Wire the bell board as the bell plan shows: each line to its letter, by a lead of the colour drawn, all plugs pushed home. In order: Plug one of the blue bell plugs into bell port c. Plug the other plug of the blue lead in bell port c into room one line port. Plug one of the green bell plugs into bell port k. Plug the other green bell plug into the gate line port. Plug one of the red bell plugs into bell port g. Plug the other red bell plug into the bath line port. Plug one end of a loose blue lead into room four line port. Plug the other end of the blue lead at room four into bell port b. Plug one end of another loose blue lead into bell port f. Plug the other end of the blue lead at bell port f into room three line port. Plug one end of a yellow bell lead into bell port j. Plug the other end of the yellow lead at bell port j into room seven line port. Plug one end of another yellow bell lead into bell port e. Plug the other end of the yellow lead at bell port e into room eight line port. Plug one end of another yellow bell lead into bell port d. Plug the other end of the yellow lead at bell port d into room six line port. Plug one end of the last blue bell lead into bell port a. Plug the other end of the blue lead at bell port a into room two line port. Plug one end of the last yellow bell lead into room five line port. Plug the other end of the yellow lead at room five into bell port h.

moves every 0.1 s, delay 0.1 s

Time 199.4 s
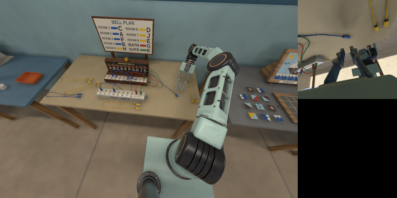C557 R561647380469573439589500455023e578566340

R502478500501521500500
R501476500501528499500
R501479501501532499500
R501484502501534499500
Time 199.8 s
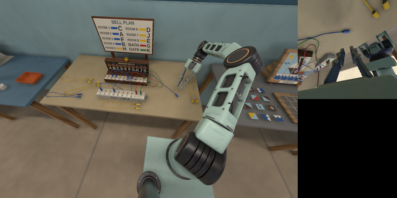C557 R561638380452575455568500427023e587556332

R501491504501535500500
R500496504501534499500
R500499504501534499500
R500500505500534499500
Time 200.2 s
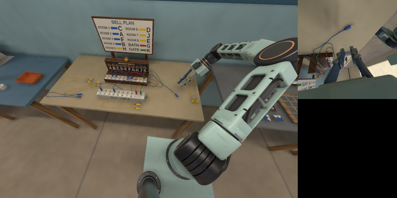C557 R561635381437576485523500403023e595542317

R501500505500535499500
R500500505500534499500
R500499505500533499500
R500500505500534498500
